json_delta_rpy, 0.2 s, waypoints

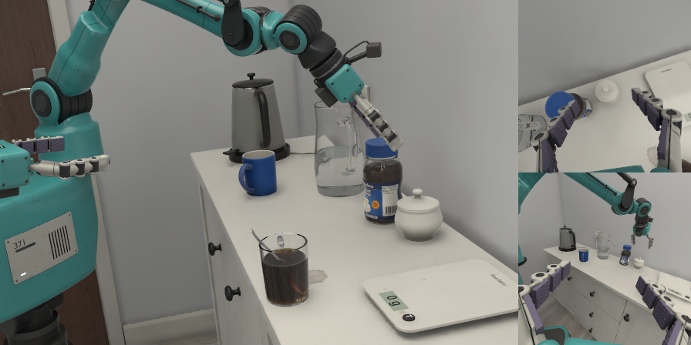R 456 -145 1065, 18 97 -13, 97 -20 -12, 116. L 795 264 1003, 46 35 -81, 62 -78 1, 97. Camera 1246 -821 1307, -54 79 -29, 84 54 -9

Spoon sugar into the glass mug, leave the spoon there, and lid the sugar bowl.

{"done": true}
